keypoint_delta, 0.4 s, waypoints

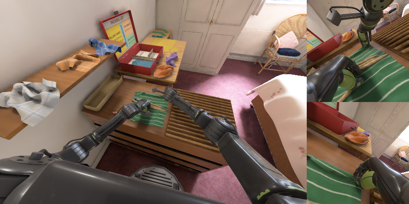R 91 592 559, -13 96 27, 30 -22 93, 0, tips 15 45 122, 22 56 125, 4 54 124, -13 52 122, -28 53 110. L -36 606 437, 24 95 18, -30 25 -92, 12, tips 15 -33 125, 21 -60 126, 4 -60 125, -12 -62 122, -28 -63 109. Base. Head 12 50. Camera 1314, 0 77 64, 100 0 0

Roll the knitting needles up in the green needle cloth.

R500500500t502512494i499489496m501499499r500500500l500500500 L502501506494504480503499507t500509500i500494500m500494500r500495500l500494500 B500500500 E499500
